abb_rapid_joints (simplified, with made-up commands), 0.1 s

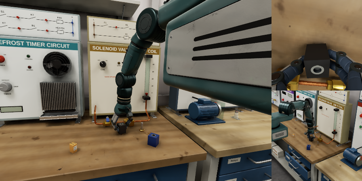R joints 5 -31 91 59 -3 22 -74, 570 157 30, 13 4 -99, -20 98 1, 26, tips 0 -20 121, 10 21 123, -10 21 123. Torso joints 823. Camera -13 267 313, 94 -28 -18, -28 -96 3
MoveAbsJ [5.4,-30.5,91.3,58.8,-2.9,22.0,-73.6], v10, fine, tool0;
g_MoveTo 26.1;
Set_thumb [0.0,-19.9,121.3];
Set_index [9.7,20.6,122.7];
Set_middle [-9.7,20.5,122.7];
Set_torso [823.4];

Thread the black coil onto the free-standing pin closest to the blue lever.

MoveAbsJ [4.6,-29.6,92.8,57.0,-3.2,22.6,-73.7], v80, fine, tool0;
g_MoveTo 11.1;
Set_thumb [0.0,3.6,110.7];
Set_index [9.7,0.7,116.0];
Set_middle [-9.7,0.6,115.9];
Set_torso [822.5];
